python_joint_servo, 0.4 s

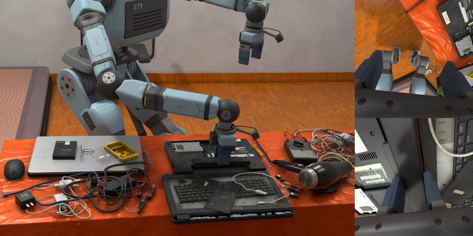R joints 52 29 -49 60 54 -90 -25, 730 -348 72, -3 3 -100, 70 -71 -4, 34. L joints 83 13 -79 82 82 -98 68, 628 -3 319, 0 0 -100, 0 -100 0, 94. Torso joints 293. Camera 1372 -1628 850, -50 76 -41, 82 57 6
right.servo_j([0.900, 0.498, -0.854, 1.052, 0.937, -1.570, -0.432])
right.gripper.move(0.034)
left.servo_j([1.444, 0.220, -1.383, 1.430, 1.425, -1.710, 1.189])
left.gripper.move(0.094)
torso.move(0.293)

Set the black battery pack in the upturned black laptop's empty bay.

right.servo_j([0.899, 0.491, -0.860, 1.045, 0.932, -1.564, -0.444])
right.gripper.move(0.023)
left.servo_j([1.444, 0.221, -1.383, 1.431, 1.425, -1.710, 1.190])
